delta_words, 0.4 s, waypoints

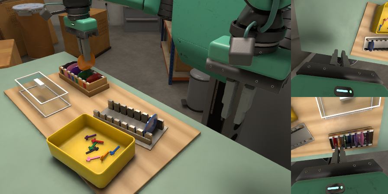R -192 280 654, 2 100 -3, -73 4 69, 4. L 154 231 296, 1 100 0, -73 1 68, 12. Camera 1267, 0 56 83, 100 0 0

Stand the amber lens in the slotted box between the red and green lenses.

R down 37 away 2 tipaway 0 close 4 L left 1 tipaway 0
